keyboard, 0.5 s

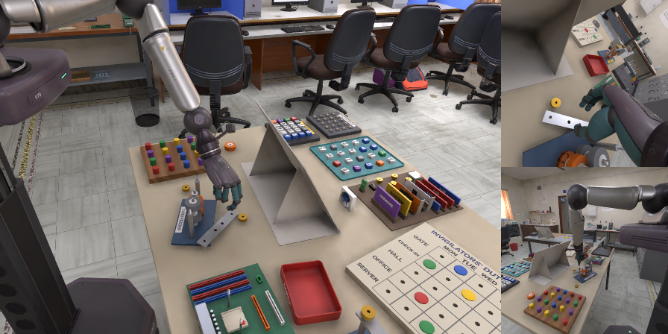R -48 655 768, -8 100 -5, 73 2 -68, 36, tips 15 21 125, 24 72 125, 6 72 125, -10 40 66, -21 39 60. Camera 749, 2 57 82, 100 -4 0

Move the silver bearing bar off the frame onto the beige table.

> d1 f42 w1 i1 q9 j1
